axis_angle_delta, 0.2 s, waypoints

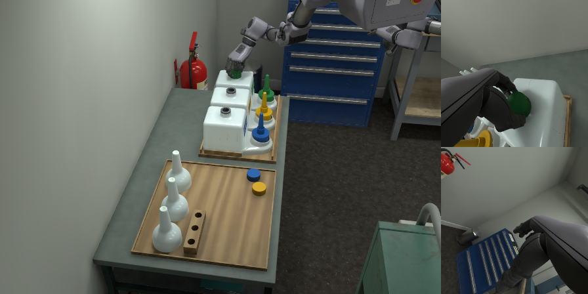R 310 -300 329, 56 -32 -77, 83 26 49, 96, tips 15 -12 123, 26 105 124, 5 106 125, -16 106 122, -40 102 103. L 525 300 197, 0 0 -100, 28 -96 0, 44, tips 15 -18 124, 23 -78 125, 5 -77 125, -11 -40 62, -27 -38 56. Base. Camera -1146 997 1234, 73 -27 -63, -36 -93 -1

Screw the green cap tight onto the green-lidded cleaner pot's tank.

right position: 0.0 0.0 0.0; thumb: 0.0 0.0 0.0; index: 0.0 0.0 0.0; ring: 0.0 0.0 0.0
left position: -0.1 -0.1 -0.2; rotation: 0.00 0.00 -1.00 18.5; gripper: 2.9; thumb: 0.4 -3.9 -1.4; index: -0.2 2.3 -0.5; middle: 0.0 2.2 -0.7; ring: 0.0 0.0 -0.2; little: 0.0 0.0 -0.2
base: 0.0 0.0 0.0
